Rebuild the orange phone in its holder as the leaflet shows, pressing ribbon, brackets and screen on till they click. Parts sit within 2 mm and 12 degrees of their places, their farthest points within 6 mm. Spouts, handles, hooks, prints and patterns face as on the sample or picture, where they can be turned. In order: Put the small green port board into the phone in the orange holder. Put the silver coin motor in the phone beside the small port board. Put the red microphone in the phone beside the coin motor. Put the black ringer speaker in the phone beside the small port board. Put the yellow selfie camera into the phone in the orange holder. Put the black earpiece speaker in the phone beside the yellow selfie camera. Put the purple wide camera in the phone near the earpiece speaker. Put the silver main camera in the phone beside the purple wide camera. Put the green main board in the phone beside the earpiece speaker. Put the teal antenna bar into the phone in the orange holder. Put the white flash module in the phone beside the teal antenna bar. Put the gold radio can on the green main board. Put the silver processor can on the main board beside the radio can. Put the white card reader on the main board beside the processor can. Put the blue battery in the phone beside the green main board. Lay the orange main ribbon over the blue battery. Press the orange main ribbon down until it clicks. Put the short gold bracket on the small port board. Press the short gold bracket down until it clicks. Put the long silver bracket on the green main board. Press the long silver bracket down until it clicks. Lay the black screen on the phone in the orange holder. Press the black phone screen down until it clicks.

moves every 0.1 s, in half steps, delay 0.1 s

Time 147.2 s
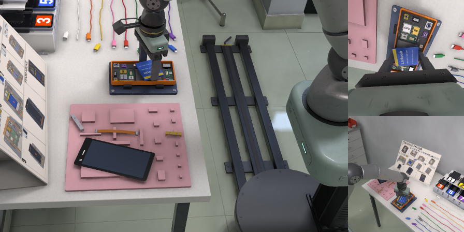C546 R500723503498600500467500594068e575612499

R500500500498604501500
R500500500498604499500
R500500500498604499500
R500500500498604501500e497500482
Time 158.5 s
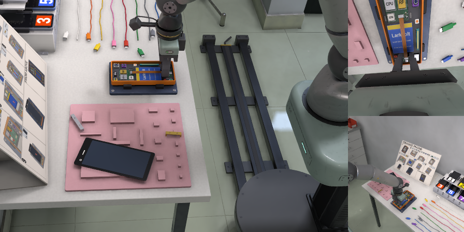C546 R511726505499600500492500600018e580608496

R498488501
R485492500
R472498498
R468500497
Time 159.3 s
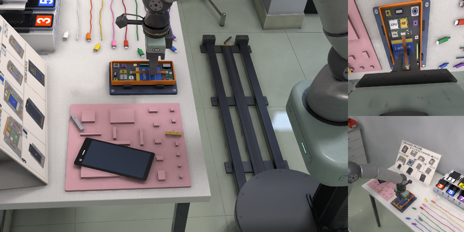C546 R502724504499600500493500600018e575611496

R494500500
hold
R500500500500500500483
hold
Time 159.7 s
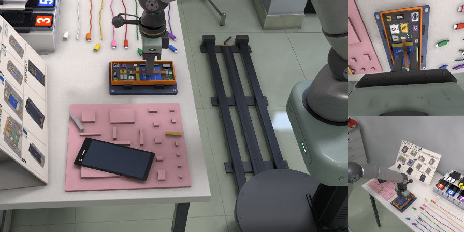C546 R500724504499600500492500600012e573612496

hold
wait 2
R500504500
R500510500
R500512500
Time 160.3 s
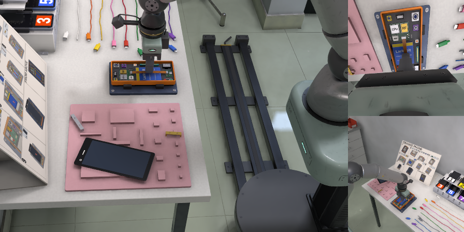C546 R500725504499600500492500600000e573612496

R500512500
R500518500
R500524500
R500526500
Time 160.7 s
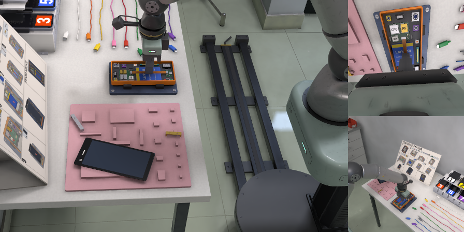C546 R500725504499600500492500600000e573612496

R500530500
hold
hold
R502512499
R502494499
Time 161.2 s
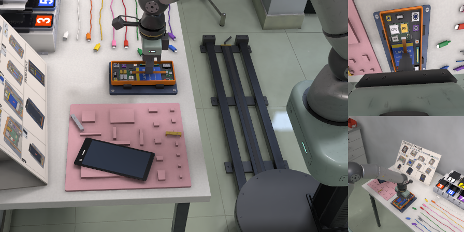C546 R500725504499600500492500600000e572613496

R503482495500496500500
R503474489500492500540
R507478473500480500540
R513484461500470500540
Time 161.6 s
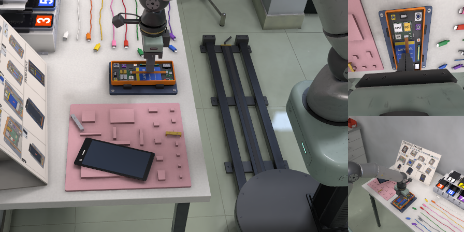C546 R501722502500600500487500599016e575611496

R514490456500464500514
R514494454500462500500
R515500454500464500500
R515500454500464500500
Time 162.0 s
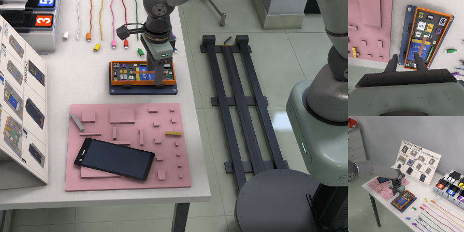C546 R504720492500600500461500592046e578609494

R515500454500464500500
R514500454500464500500
R515500454500464500500
R515500454500464500500
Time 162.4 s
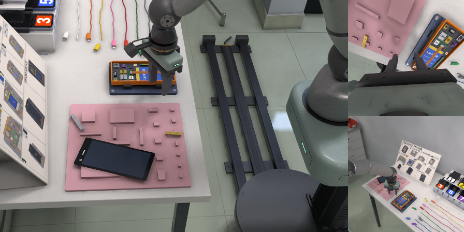C546 R508720482500600500437500577046e580608492

R514500454500464500500
R514500454500464500500
R515500454500464500500
R515500454499464498500
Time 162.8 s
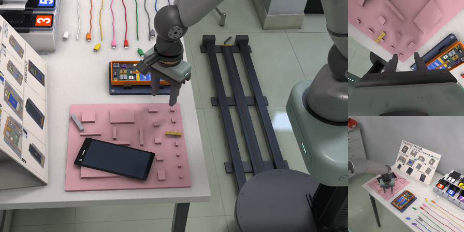C546 R511720471499600500418499557046e581607490

R514502454499464498500
R514502454500464500500
R515504454500464500500
R516508456500464500500
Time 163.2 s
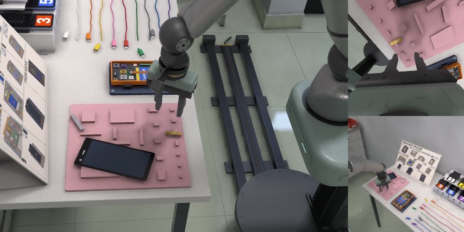C546 R514720461500600500405500531046e581607488

R515516458500464500500
R513522465500466500500
R508524477498476501500
R503522489498486501500
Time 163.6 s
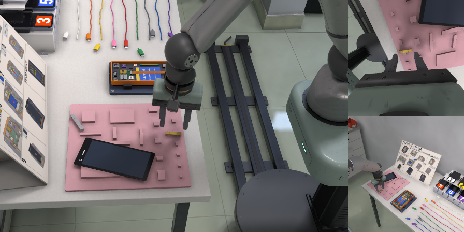C546 R517724452500600500400500505046e580608486

R501512498500494500500
R499504498
hold
hold
hold
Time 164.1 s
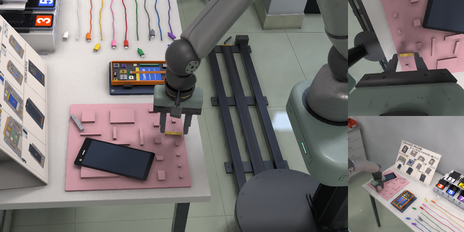C546 R518726451500600500400500501046e578609485

R500506500
R500510500
R501510502
R501510502
R500508500
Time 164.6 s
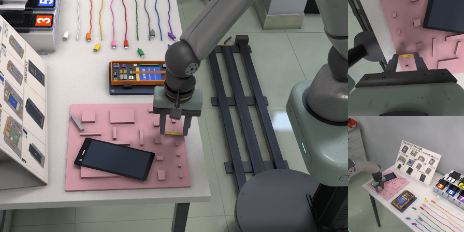C546 R518728452500600500400500501046e577609485

R500506500
hold
hold
R498500501500498500492
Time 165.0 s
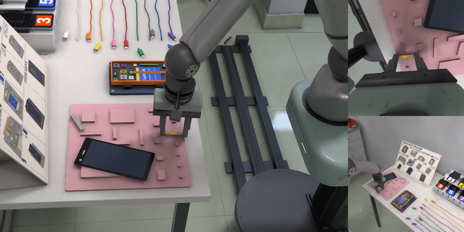C546 R518729452500600500400500501046e576610485

hold
R500500500
hold
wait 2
R500486500500502500500
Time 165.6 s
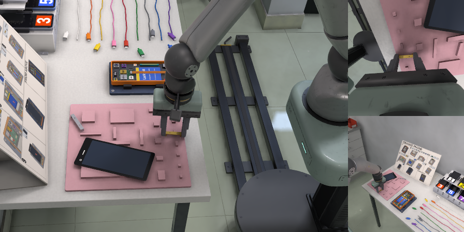C546 R517729452500600500400500500039e576610485

R501472502500506500500
R499462511500518500500
R497462520500530500500
R497468532500536500500
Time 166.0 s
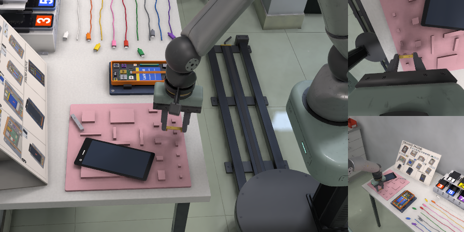C546 R517724453500600500400500507039e579608486

R497478540500536500500
R497488547499536498500
R496494549499536498500
R496498549500536500500
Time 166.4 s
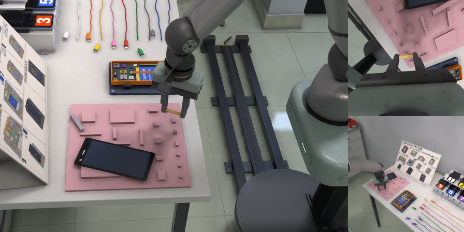C546 R517719461500600500406500535039e584605487

R496500549500536500500
R496502549502536499500
R496502549502536499500
R497500547500536500500
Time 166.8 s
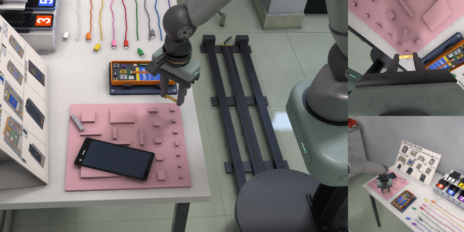C546 R516718472500600500420500559039e585605489

R496500549500536500500
R496500549500536500500
R496500549500536500500
R496500549501536502500
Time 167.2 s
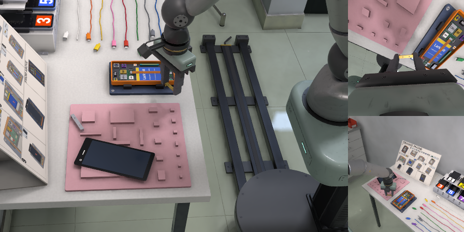C546 R515718483500600500439500579039e586605491

R496500549500536500500
R497504547500536500500
R495508547502538499500
R497510547502536499500
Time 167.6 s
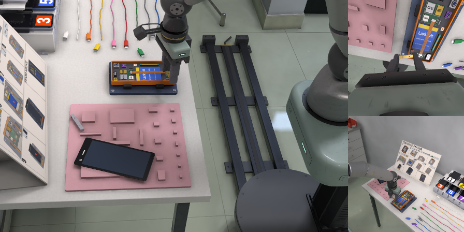C546 R514719494500600500464500593039e586605494

R497512545500532500500
R496512537500524500500
R497510524500516500500
R499506511
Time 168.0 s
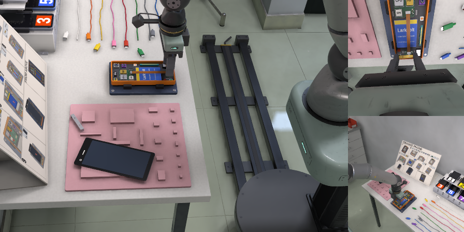C546 R513721504500600500487500599039e583606495

hold
hold
hold
R500508500
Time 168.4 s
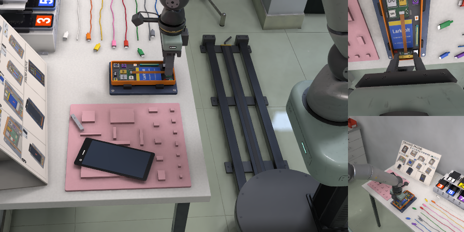C546 R513722505500600500491500600039e583606496

R498514501
R498514501
R500508500
R500506500
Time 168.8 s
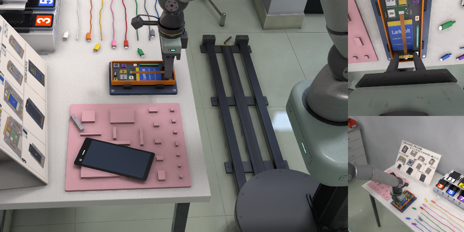C546 R513725505500600500490500600039e581607496

R500506500
hold
hold
hold
R500500500500500500503
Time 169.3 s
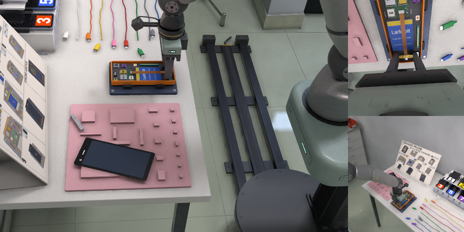C546 R513725505500600500490500600039e581608496

hold
hold
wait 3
R500494500
R500488500
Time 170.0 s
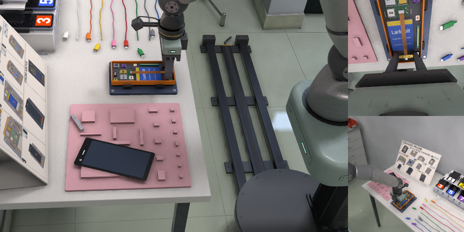C546 R513725505500600500490500600042e581608496

R500490500
hold
hold
R500500500500500500460
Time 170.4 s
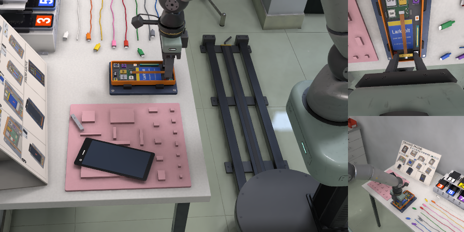C546 R513724505500600500490500600042e582607496

R500500500500500500460
R500500500500500500477
hold
R500502500
R500506500
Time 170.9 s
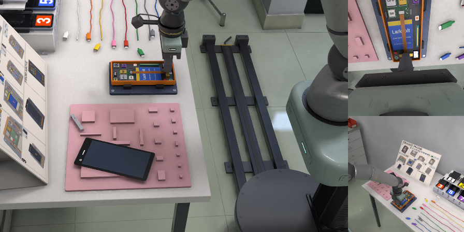C546 R513724505500600500490500600000e582607496

R500510500
R500514500
R500516500
R500522500500500500500
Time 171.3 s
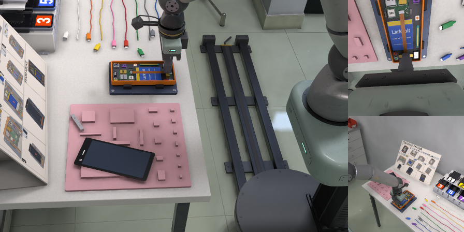C546 R513725505500600500490500600000e581607496

R500524500
R500528500
R500530500
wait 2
R500512500
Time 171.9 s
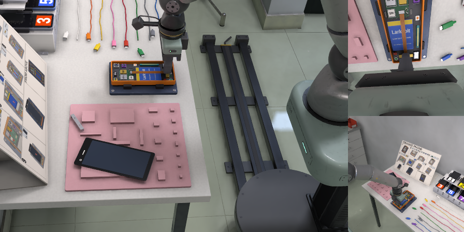C546 R513725505499600500490500600000e581607496

R499496498
R497482497
R489474491501504502515
R472476475501514502500
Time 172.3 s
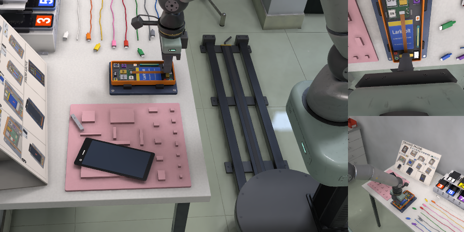C546 R513723505500600500490500600000e582607496

R455484459502526501500
R443492448502532501500e467518479
R437498443503534503500e462522476
R435500442503536503500
